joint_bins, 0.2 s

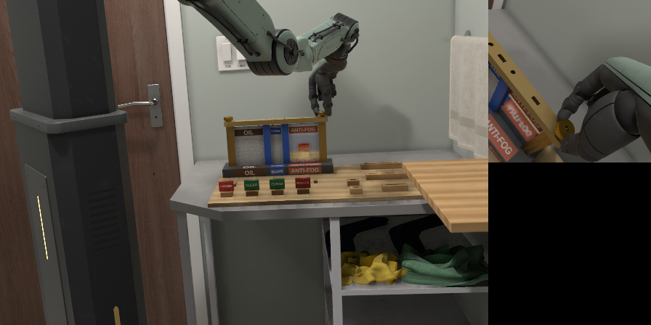R joints -19 47 55 28 -79 -51, 734 341 198, 1 0 -100, 33 94 0, 5, tips 9 38 149, 30 72 150, 8 54 84, -13 50 75. Torso joints 721. Base. Camera -390 -937 444, 53 82 -23, 83 -56 -7

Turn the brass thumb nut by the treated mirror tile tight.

128 128 128 128 128 128 0 130 128 127 126 128 128 128 128 128 128 128 128 128 128 128 128
